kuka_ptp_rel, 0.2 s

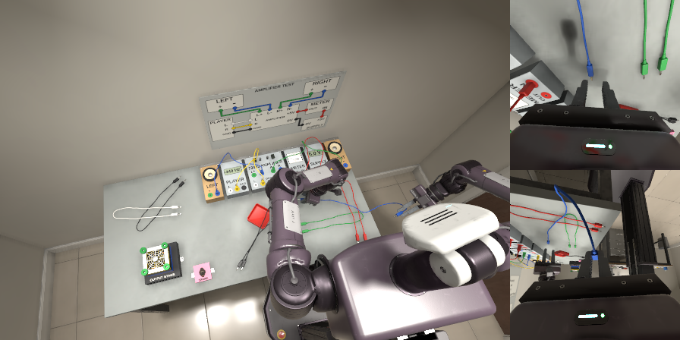R joints 61 85 -98 95 -59 42 -13, 293 -341 958, -18 72 -68, -95 -30 -7, 11. L joints 75 -8 -122 62 -69 -10 -129, 462 5 858, 11 25 -96, -91 41 0, 27. Torso joints 871. Base. Camera 42 317 2067, 44 -9 -89, -19 -98 0

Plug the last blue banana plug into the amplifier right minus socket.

R: PTP_REL {A1 -0.01, A2 0.05, A3 -0.01, A4 0.07, A5 0.04, A6 -0.03, A7 0.01}
R: GRIP(0.0)
L: PTP_REL {A1 -3.82, A2 -1.78, A3 -0.22, A4 -7.62, A5 2.69, A6 1.67, A7 -0.22}
